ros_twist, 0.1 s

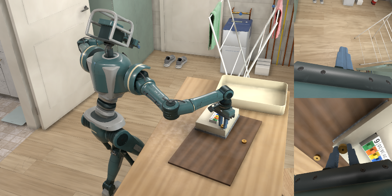R 223 -668 86, 0 1 -100, 20 98 1, 23. L 586 352 154, 73 6 -68, 10 -99 2, 0. Base. Camera -1037 -1394 1173, 59 61 -53, 70 -72 -5

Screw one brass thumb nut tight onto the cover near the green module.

right_twist: {linear: {x: 0.000, y: 0.005, z: 0.000}, angular: {x: 0.01, y: 0.00, z: 1.08}}
right_gripper: {position: 0.015}
left_twist: {linear: {x: 0.000, y: 0.000, z: 0.000}, angular: {x: 0.00, y: 0.00, z: 0.00}}
left_gripper: {position: 0.000}
cmd_vel: {linear: {x: 0.000, y: 0.000}, angular: {z: 0.00}}
